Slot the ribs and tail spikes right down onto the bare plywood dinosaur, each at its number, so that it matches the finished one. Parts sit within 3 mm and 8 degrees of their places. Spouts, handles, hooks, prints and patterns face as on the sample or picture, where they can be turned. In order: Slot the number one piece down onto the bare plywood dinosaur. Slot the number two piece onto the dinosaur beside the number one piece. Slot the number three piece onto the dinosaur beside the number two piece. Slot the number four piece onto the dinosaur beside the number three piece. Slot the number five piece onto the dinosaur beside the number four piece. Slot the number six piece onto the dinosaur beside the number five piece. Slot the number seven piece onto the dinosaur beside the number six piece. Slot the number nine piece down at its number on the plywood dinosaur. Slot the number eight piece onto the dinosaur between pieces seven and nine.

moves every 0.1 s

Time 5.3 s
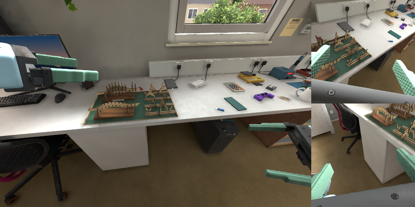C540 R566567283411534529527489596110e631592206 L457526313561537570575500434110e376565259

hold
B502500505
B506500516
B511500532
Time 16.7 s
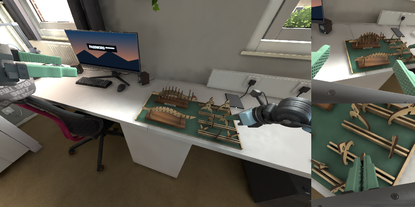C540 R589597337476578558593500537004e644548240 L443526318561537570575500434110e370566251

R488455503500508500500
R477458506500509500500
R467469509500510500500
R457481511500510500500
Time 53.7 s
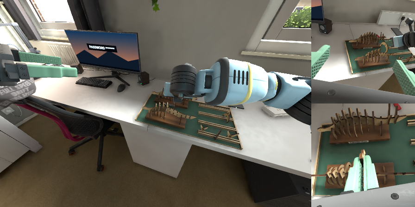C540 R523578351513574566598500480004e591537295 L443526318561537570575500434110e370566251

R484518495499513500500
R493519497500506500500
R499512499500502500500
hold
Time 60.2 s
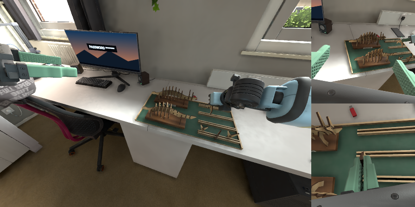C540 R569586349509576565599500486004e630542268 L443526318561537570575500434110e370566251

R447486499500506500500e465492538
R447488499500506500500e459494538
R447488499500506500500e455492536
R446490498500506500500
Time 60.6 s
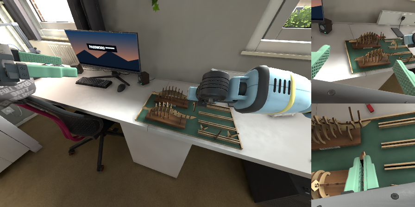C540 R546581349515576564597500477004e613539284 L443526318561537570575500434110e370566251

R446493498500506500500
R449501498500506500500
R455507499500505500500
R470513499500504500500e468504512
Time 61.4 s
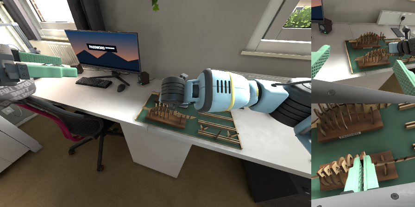C540 R524586348521576562595500468004e587541297 L443527318561537570575500434110e370566251

hold
R501504500
R501507500
R500510500499500500500
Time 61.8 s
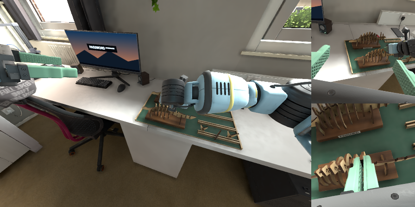C540 R524588348521576562595500468004e588541297 L443527318561537570575500434110e370566251

R500511500
R500513501499500501500
R501514501498500501500
R502513501
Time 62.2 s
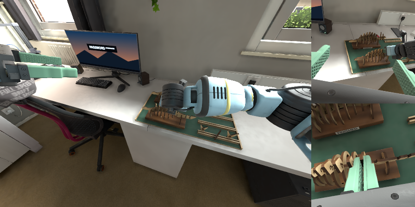C540 R524593349520577560595500468004e588544297 L443527318561537570575500434110e370566251

R502511501498500500500
hold
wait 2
R500502500
R500500499500500500510
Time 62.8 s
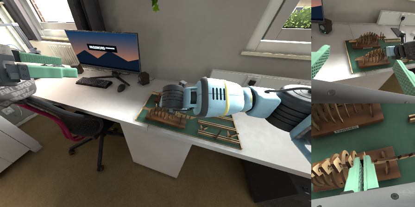C540 R524594349520578560595500468004e588545297 L443527318561537570575500434110e370566251

R500499499500500500506
hold
hold
R499498500
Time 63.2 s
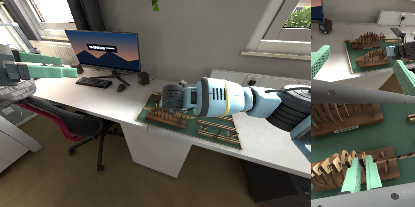C540 R524594348520578560595500468010e588545297 L443527318561537570575500434110e370566251

R500488500
R504477498500501500526
R517473491499504501500
R531477484499508501500
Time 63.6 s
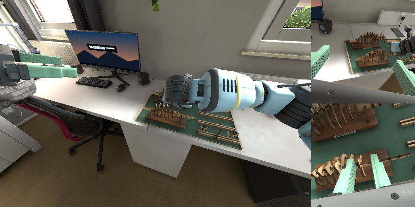C540 R529585346522578558593501464034e591541296 L443527318561537570575500434110e370566251

R543488479499510500500e533493487
R548500476499511500500e536498484
R549508475499511500500e538503481
R549511475499511500500e536506479
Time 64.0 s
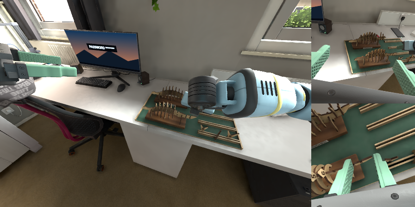C540 R549584335530579553587501450036e605540289 L443526318561537570575500434110e370566251

R549515475499511500500e537507476
R548517476499511500500e533507475
R545518477498510500500
R541518479499510500500
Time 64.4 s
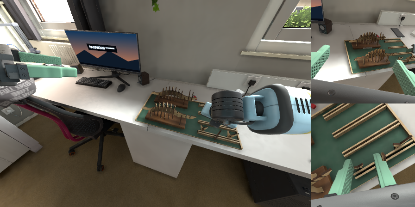C540 R569592325537580547578500438036e620543278 L443526318561537570575500434110e370566251

R531518483499508500500
R520516489499506500500
R509510495
hold
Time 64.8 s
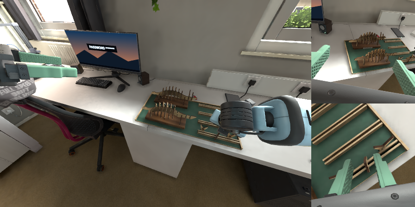C540 R576597321541580544573500432036e626546272 L443527318561537570575500434110e370566251

R500500500
hold
R500502500500500500490
R500515500
R500527500500499500500
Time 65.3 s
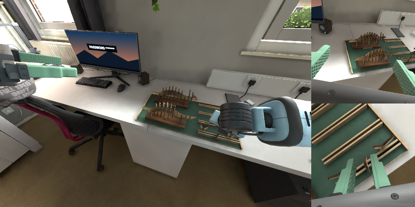C540 R576600321541580544573500432026e626548272 L443526318561537570575500434110e370566251

R501526500
R500517500
R500508500e499501501
Re501498500
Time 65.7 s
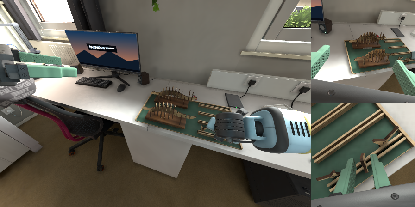C540 R576608321540580544574500433026e626551272 L443526318561537570575500434110e370566251

hold
R500499500500500501474
R500500500
R500500500500500500500
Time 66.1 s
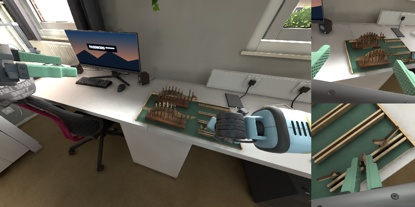C540 R576608321540581544574500433005e626550271 L443526318561537570575500434110e370566251

hold
R500499500
R500490500
R498478501
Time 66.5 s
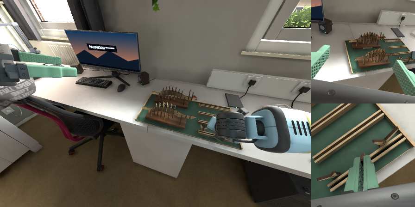C540 R576606321540580544574500433004e626550271 L443526318561537570575500434110e370566251

R490469505500497500500
R481465510500494500500e489483512
R472467515500492500500
R465471519500491500500
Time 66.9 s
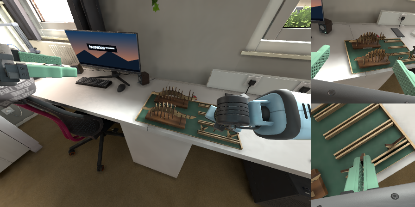C540 R569592325536580547579500438004e622544276 L443526318561537570575500434110e370566251

R461476521500490500500
R458479522500490500500
R457481523500490500500
R457484523500490500500e469489520
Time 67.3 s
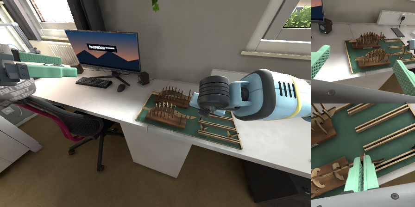C540 R551583334530581551587500450004e610540286 L443526318561537570575500434110e370566251

R457488523500490500500e468489518
R457492523500490500500
R462504520500491500500
R469515516501492501500
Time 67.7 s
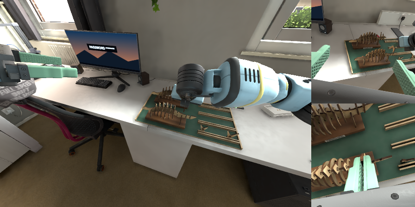C540 R534580344522581554593499463004e596538294 L443527318561537570575500434110e370566251

R482520510501495501500
R493518504500497500500
R498511501500499500500
hold
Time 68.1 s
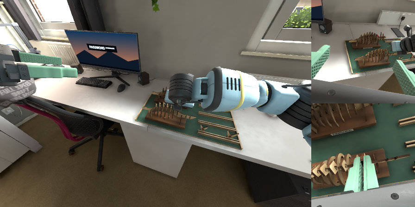C540 R529587347519581556595500468004e592542295 L443527318561537570575500434110e370566251

hold
R501500500
hold
hold
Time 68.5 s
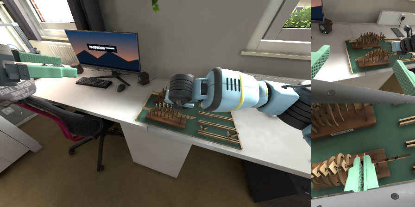C540 R529588347519581556595500468004e593542295 L443527318561537570575500434110e370566251

R500503500
R501507500
R501510500
R501512500
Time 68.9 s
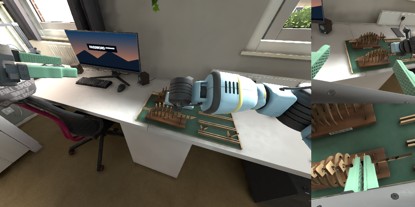C540 R529591347519581556595500468004e593543295 L443527318561537570575500434110e370566251

R501513500499500500500
R501514501498500501500
R501513502498500501500
R502512501498500500500
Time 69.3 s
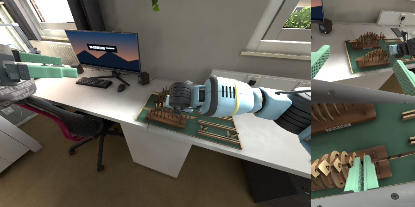C540 R529595347518582555595500468004e593546295 L443527318561537570575500434110e370566251

R502508501
hold
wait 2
R501503500499500500500
R500500499500500500510
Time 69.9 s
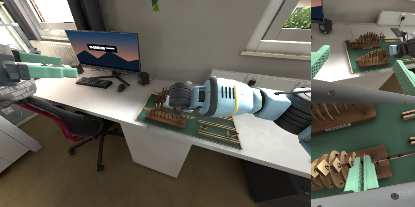C540 R529596347518582555595500468004e593546295 L443527318561537570575500434110e370566251

R500499499500500500506
R500499500
hold
R500498500e501495500
